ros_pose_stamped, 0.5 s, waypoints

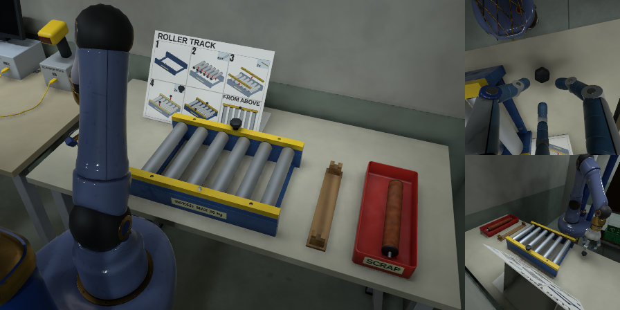R 374 230 88, 4 2 -100, 65 76 4, 48, tips 0 -32 147, 28 16 147, -28 16 146. Base. Camera -332 -387 841, 72 24 -65, 33 -94 2
pose: {position: {x: 0.3739, y: 0.2297, z: 0.0881}, orientation: {x: 0.348, y: 0.937, z: 0.018, w: 0.012}}
gripper: {position: 0.0482}
thumb: {thumb_x: 0.0000, thumb_y: -0.0320, thumb_z: 0.1468}
index: {index_x: 0.0280, index_y: 0.0161, index_z: 0.1466}
middle: {middle_x: -0.0276, middle_y: 0.0161, middle_z: 0.1463}
base: {forward: 0.0000, left: 0.0000, turn_left: 0.000}

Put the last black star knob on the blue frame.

pose: {position: {x: 0.3722, y: 0.2312, z: 0.0418}, orientation: {x: 0.308, y: 0.951, z: -0.003, w: -0.003}}
gripper: {position: 0.0481}
index: {index_x: 0.0283, index_y: 0.0159, index_z: 0.1465}
middle: {middle_x: -0.0271, middle_y: 0.0164, middle_z: 0.1464}
